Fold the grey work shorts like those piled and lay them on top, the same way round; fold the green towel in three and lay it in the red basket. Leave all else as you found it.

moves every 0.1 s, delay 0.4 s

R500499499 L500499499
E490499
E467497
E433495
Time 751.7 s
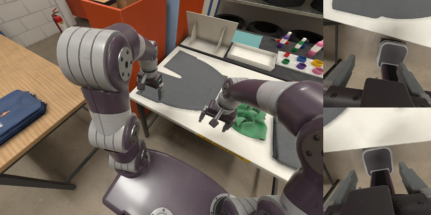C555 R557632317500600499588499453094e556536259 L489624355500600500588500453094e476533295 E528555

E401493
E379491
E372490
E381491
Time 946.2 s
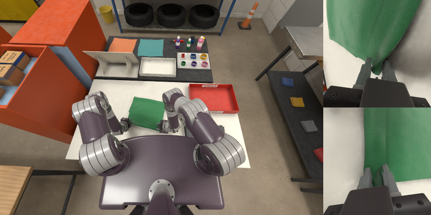C563 R494749332453584528509473596026e515633328 L436750345507581558491559419026e425635326 E500563

R507491495 L500492492
R506490496 L500491492
R505490497500500500504 L500490494500500500504
R504490498500501499500 L501490496499500501500
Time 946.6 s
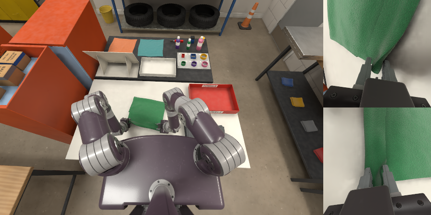C563 R495748332453584528509473596026e516632329 L435748344507581558491559420026e423634325 E500563

R502491499499502497504 L501490499497500502505
R501491501499503494500 L501490501495500504500
R501490503498504493505 L501490503495500505504
R500489505498505492500 L502490505494500505500
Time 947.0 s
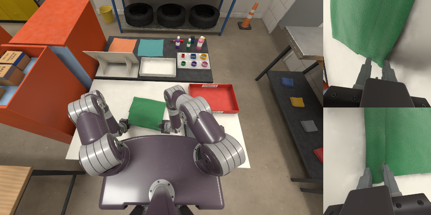C563 R497744331453584528509473596030e516628330 L435745341507581558491559419030e422630325 E500563

R500489507498505492504 L502489506493500505504
R500490509498504492500 L502489508493501505500
R500491510497504491505 L502491509493501506505
R500493510497505491500 L502492510493500506500
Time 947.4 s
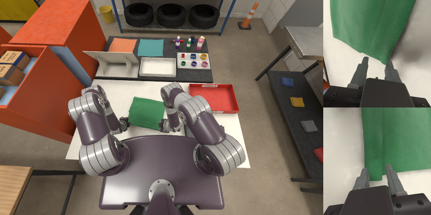C563 R497740332462588528512474596039e511620329 L435741342502585552488552416039e428623330 E500563

R500494510497505492508 L503492511493500504508
R501495510496503494500 L504494512492501502500
R501495512495502495508 L504495514491502500508
R501497513495502496500 L504495516491502498500
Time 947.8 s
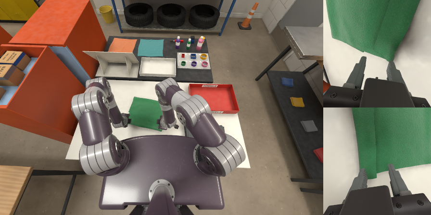C563 R497736336476593527515476596048e506613328 L435737346495590543483542411048e436615334 E500563

R500498514495502496507 L504495517491502498507
R501499513495502496500 L504497517491502498500
R501499511495502497506 L504499516491502498507
R501501510495502497500 L503500514492501499500
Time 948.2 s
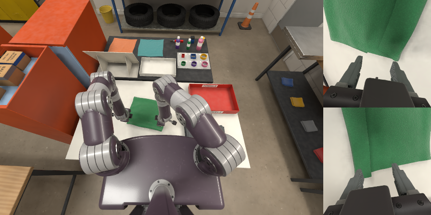C563 R497734341485596522517481597064e506609329 L436735352494595532481530407064e439610337 E500563

R501502510495501497505 L503501514493501499505
R500502510496501498500 L503502513493500499500
R501503509497501497504 L502502512494500499504
R502503508497501497500 L502503511495501499500
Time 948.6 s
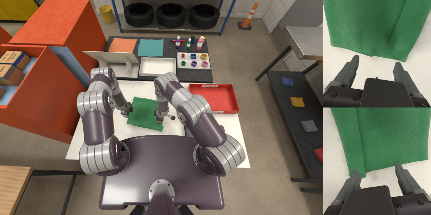C563 R497734346490598515519488597077e507609330 L438735359497598519479518404078e441608339 E500563

R501502506497501498500 L502502509495501499500
L501501505
R500500500
L501499499
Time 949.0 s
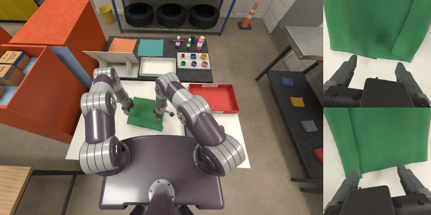C563 R497736351495600508521493598086e508611331 L439736365499600509479509403087e442611340 E500563

hold
L501499499
R501503500 L501502500
R502506501500500500503 L502506502500500500503
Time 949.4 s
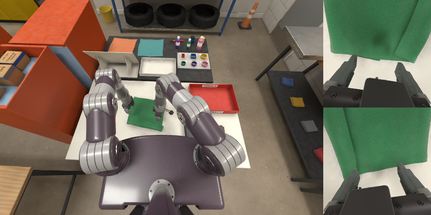C563 R497737352496600506521495598086e508612332 L439737367499600506478505403087e443613340 E500563

R502509501 L502509503500500500503
R502510501 L502510503
R502510501 L502510503
R502511501 L502510502
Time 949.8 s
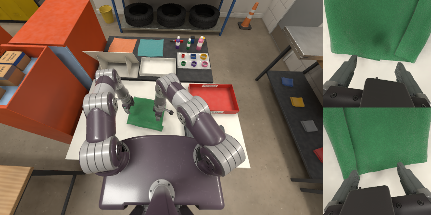C563 R497738353496600506521495598086e509613332 L439738368499600506478505403087e443614341 E500563

R501511501 L502510502
R501511501501500501504 L502511502501500500503
R501511500 L502511500
R501511500500500500500 L502510500
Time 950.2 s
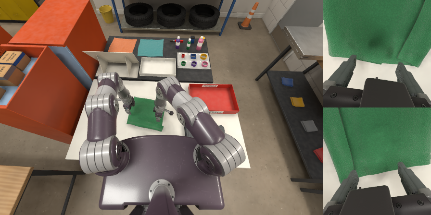C563 R497742353497600506521495598089e509619332 L440742369500600505478505402090e443620340 E500563

R501510499 L502510500
R501510499 L501510498
R501508498 L501508498
R501505498 L501504497
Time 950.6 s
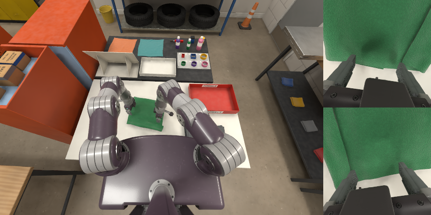C563 R498748354496600506521495598093e510624331 L440748370500600506479506403093e444626340 E500563

R500502498 L501502495
R500500497 L500500494
R500500496 L499499493
R500500495 L499499492
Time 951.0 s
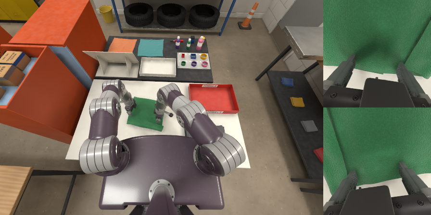C563 R498752354496600506521495598093e510628330 L440752370500600506478506403093e444630339 E500563

R500500494 L499499492
R500499495 L499499492
R500499496 L499499492
R500499496 L499499492
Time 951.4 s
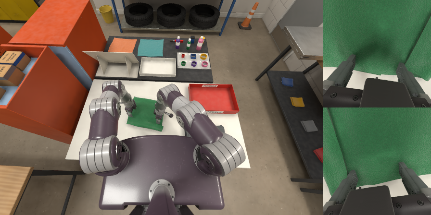C563 R497752353496600506521495598093e510628330 L440752367500600506478506403093e443629339 E500563

hold
hold
hold
R500500497 L500499497
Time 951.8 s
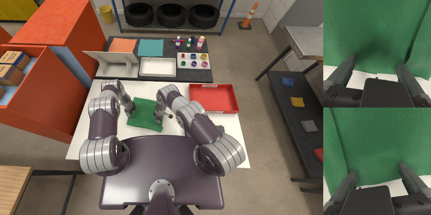C563 R497752351496600506521495598093e509628330 L439752364500600506478506403093e443628338 E500563

R499500495 L500499496
R500501495 L500501496
R501502497 L501502497
R501502498 L501502499
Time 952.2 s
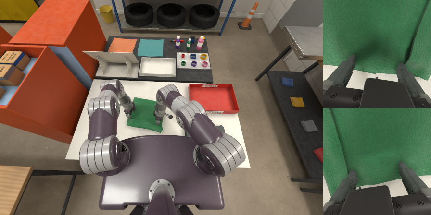C563 R497752351496600506521495598093e509628329 L439752363500600506478506403093e442628338 E500563

hold
hold
R501501499500500500497
hold
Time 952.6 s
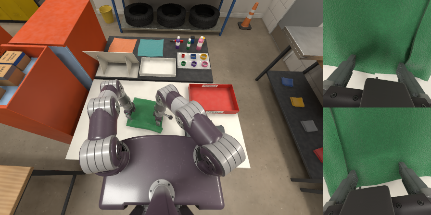C563 R497753350496600506521495598093e509628329 L439753363500600506478506403093e442629338 E500563

hold
hold
hold
hold
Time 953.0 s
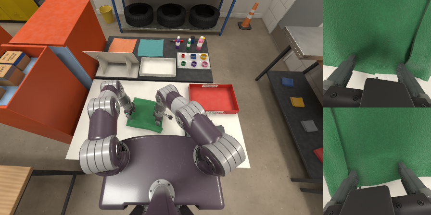C563 R497753350496600506521495598090e509628329 L439753363500600506478506403093e442629338 E500563

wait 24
L501500499
hold
hold
hold
hold
hold
hold
hold
hold
hold
hold
hold
hold
hold
hold
hold
hold
hold
hold
hold
R501501500501500501493 L501500499500500500490
hold
hold
hold
hold
hold
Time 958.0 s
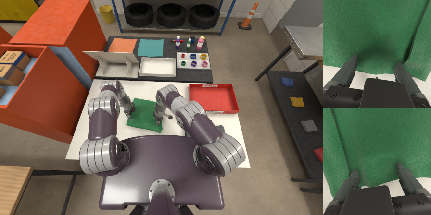C563 R497753350496600506521495598083e509628330 L439753363500600506478505402083e442629339 E500563

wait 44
R501501499501500500490 L501500500500500500490
hold
R501501500501500500490 L501500499501500500490
R501501500501500501490 L500499499501500500490
R501501500501500501490 L500499499501500500490
R502501499502500501490 L501500499502500500490
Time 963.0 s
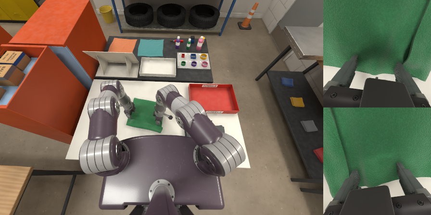C563 R497753350496600506521495598073e509628329 L439753363500600505478505402073e442629339 E500563

R502501499502500501490 L501500499502500501490
R501501499502500501490 L501499499502500501490
R501501499503500501490 L501499500502500500490
R501501500503500502490 L501500500502500500490
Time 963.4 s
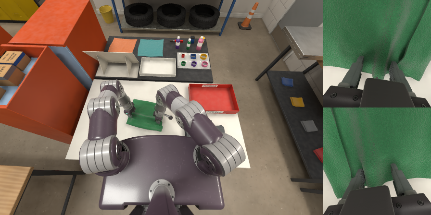C563 R496753350495600507521494598053e509628329 L439753363500600507478507403052e442628338 E500563

R501502500503500502490 L500500500503500501490
R501502500504500503490e501503500 L501500499504500501490e501502495
R501501499504500503490 L501500499504500500490
R501501499504500503490 L501500500503500500490
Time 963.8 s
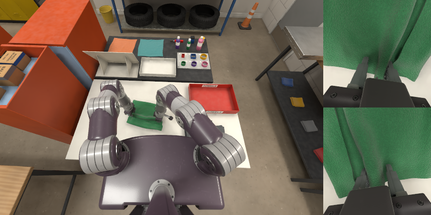C563 R497753350494599511521491597033e508628329 L439753363499600510478509403033e442628338 E500563

R501502499503500502490 L501500500503500500490
Re525516460
Re525515460
Re525516460
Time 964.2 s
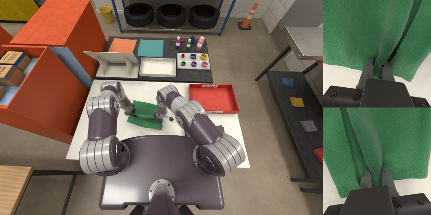C563 R496754350490598516521487597018e509628329 L439754363498599514478514403015e443629337 E500563

R501502499501500501492 L501500499500500499494
Re525516460 L501500499500500499494
R501502500500501500493 L501500500500500499495
R501502500500501500493 L500500500500500499495
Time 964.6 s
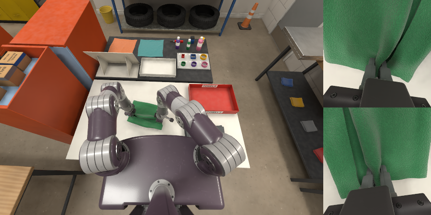C563 R496753350489598517522485597016e509628329 L439754363497599516478515404013e443629336 E500563

R501502500500500500493 L500500499500500499495
R501502499500500500494e525515461 Le500505490
R501502499500500500494e525515461 L501501499
R503502497500500501494e521513466 Le501506488
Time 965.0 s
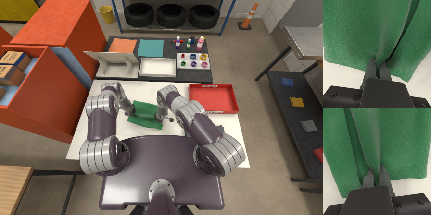C563 R496753350489598518522485596013e509628329 L439754363498599516479515404010e443629336 E500563

R503502497500500501495e512508482 Le501505487
R502502497500500500495e503503496 Le501505487
R502502498500500500495e501502500 Le501506487
Re501502500 Le501506487
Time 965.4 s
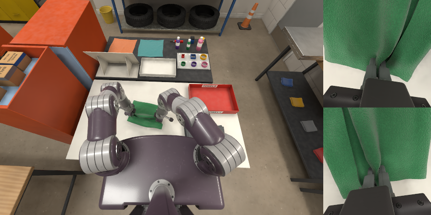C563 R496753351489598518522485596009e514631320 L439754364498599516479515404009e443629337 E500563

Le501506487
Le501506487
Le501506487
Le501506487
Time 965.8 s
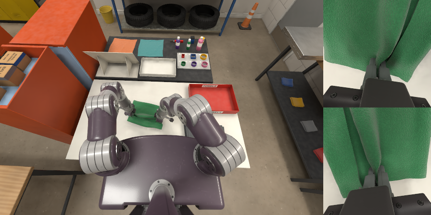C563 R496753350489598518522485596009e515631319 L439754363498599516479515404009e443629336 E500563

Le501506487
Re504505494 Le499500504
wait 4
R502499498501500501500 L501497499502501500500
R502496498 L501494499503501500500
